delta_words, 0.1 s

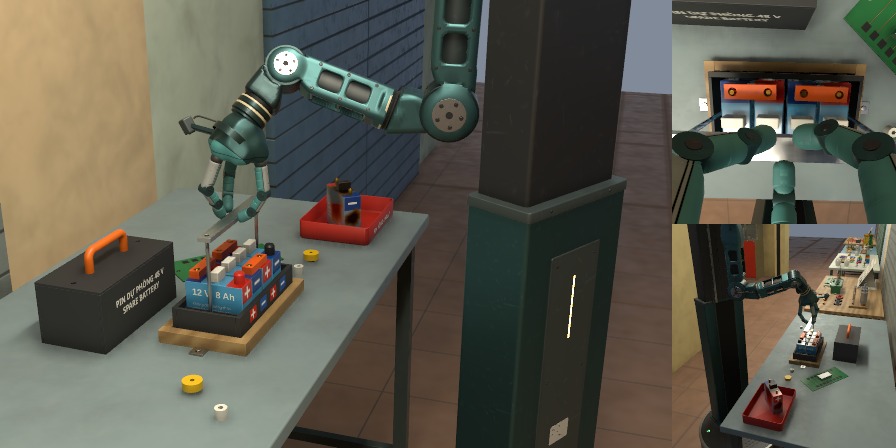R -173 482 1371, -18 98 5, 72 10 69, 21, tips 0 -16 150, 15 8 150, -20 12 152. Base. Camera 1450, 0 35 94, 100 0 0

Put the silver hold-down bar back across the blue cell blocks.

R down 2 tipaway 0 close 15t500502499i495497497m511493495 B500500500
